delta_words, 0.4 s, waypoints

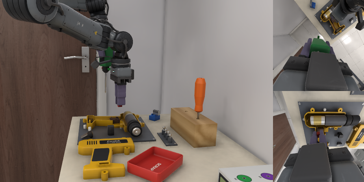R -53 214 895, 1 100 0, 36 0 -93, 11. L -118 57 1046, 24 95 -22, -64 -1 -77, 46. Base. Camera 297, 0 19 98, 100 -2 0

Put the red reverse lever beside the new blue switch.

R right 18 up 3 away 8 ccw 33 close 11 L left 1 up 1 tipaway 0 close 9 B500500500
